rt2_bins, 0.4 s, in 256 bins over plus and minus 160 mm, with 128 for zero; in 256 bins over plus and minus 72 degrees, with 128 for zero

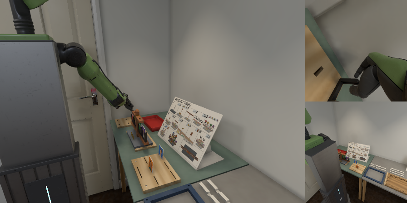R 533 -560 71, -3 -60 -80, 100 -6 0, 13, tips 15 27 124, 15 66 125, 6 44 75, -10 40 66. Base. Camera -819 -194 558, 89 -37 -28, -39 -92 -3

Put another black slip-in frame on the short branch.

0 128 128 128 128 128 128 241 128 131 128 128 122 128 128 128 128 128 128 128 128 128 128
